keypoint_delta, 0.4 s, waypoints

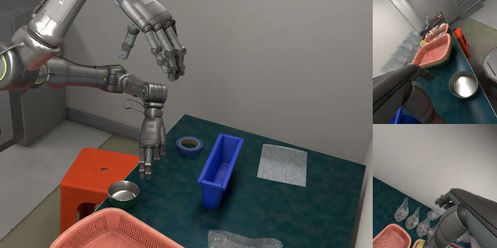R -40 434 977, 0 100 0, 87 0 -49, 114, tips 18 -13 147, 25 124 148, 5 125 149, -15 125 145, -33 123 122. L -52 1026 1434, 8 100 -1, 4 1 100, 114, tips 18 13 147, 28 -124 148, 7 -125 149, -12 -48 78, -25 -46 71. Camera 1170, 4 51 86, 100 -8 0

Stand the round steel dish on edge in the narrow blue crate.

R500500500501501500501501500 L543535502373488475414476486t500500500i500500500m500500499r501500500l501500500
